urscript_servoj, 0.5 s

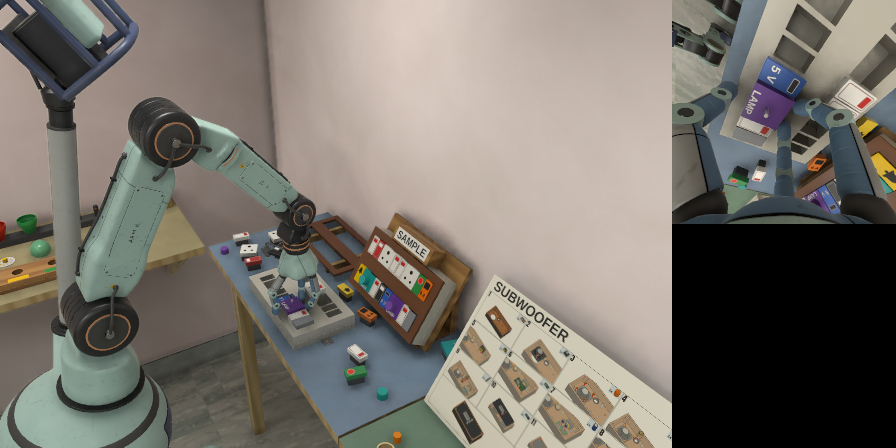R joints -12 12 117 -3 39 8, 387 85 860, 1 0 -100, 99 12 1, 53, tips 0 -64 147, 17 11 148, -16 10 148. Torso joints 177. Base. Camera 60 -991 1735, 31 80 -51, 93 -38 -2
servoj([-0.2085, 0.2158, 2.0463, -0.0571, 0.6876, 0.1322])
rq_move(160)
set_thumb([0.000, -0.064, 0.147])
set_index([0.017, 0.011, 0.148])
set_middle([-0.016, 0.010, 0.148])
set_torso([0.177])
set_base([0.000, 0.000, 0.0000])

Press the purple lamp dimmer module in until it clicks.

servoj([-0.2098, 0.1885, 2.0369, -0.0551, 0.7238, 0.1306])
rq_move(169)
set_thumb([0.000, -0.062, 0.146])
set_index([0.015, 0.009, 0.147])
set_middle([-0.015, 0.008, 0.147])
set_base([0.000, 0.000, -0.0001])
